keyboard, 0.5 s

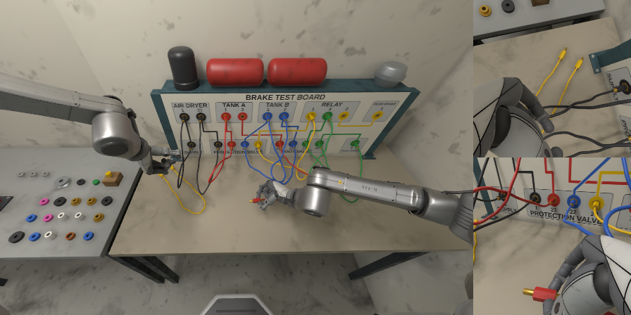R 84 632 354, -58 81 -8, -9 3 100, 2, tips 18 38 122, 19 64 124, 7 48 68, -11 47 60. L -205 461 417, 70 56 45, 62 -78 1, 10, tips 17 -32 122, 18 -70 124, 7 -47 80, -11 -43 71. Base. Head -1 47. Camera 702, 0 73 68, 100 0 0

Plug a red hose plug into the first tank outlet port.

R> a9 r51 w24 k7 e19 l1 x2 thumb 2 10 -5 index 2 -10 -6
